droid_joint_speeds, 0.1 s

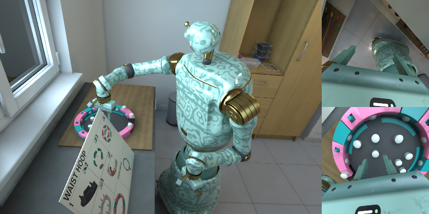R joints 76 42 -66 99 115 -122 50, 523 -225 858, 0 1 -100, 69 -73 -1, 44. L joints -16 -1 -1 136 51 -138 52, 254 237 690, 0 0 -100, 0 -100 0, 110. Torso joints 250. Base. Camera 697 665 1533, -42 -73 -54, -89 45 8

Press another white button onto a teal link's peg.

[-0.04, 0.01, 0.02, 0.01, -0.10, 0.03, -0.07, 0.60, 0.00, 0.00, -0.01, 0.00, -0.01, 0.00, 0.00, 0.00, 0.000, 0.000, 0.000, 0.00]
